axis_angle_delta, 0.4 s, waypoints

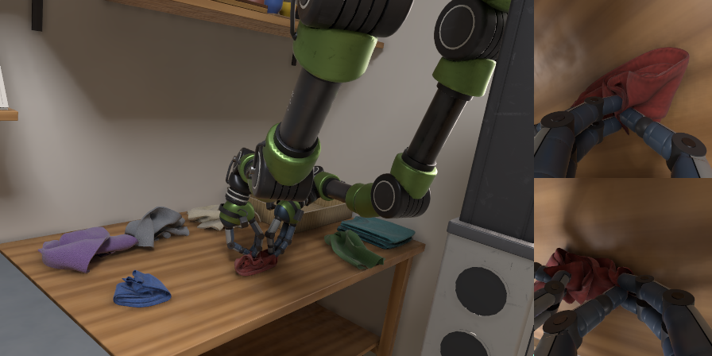R 504 -230 33, 0 37 -93, 0 -93 -37, 0, tips 0 -4 144, 12 3 147, -12 3 147. L 517 -150 42, -24 -33 -91, 53 74 -41, 0, tips 0 6 143, 12 -9 146, -12 -7 145. Base. Camera -266 745 533, 63 -74 -23, -74 -66 13

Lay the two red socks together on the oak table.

right position: 0.0 0.0 0.0; thumb: 0.0 2.3 -1.5; index: 0.0 -2.1 -1.2; middle: 0.0 -2.2 -1.3
left position: -0.1 -0.1 0.0; rotation: 0.05 -0.41 -0.91 0.4; gripper: 1.5; thumb: 0.0 1.1 0.2; index: 0.0 -0.7 0.1; middle: 0.0 -0.8 0.2
base: 0.1 0.0 0.0
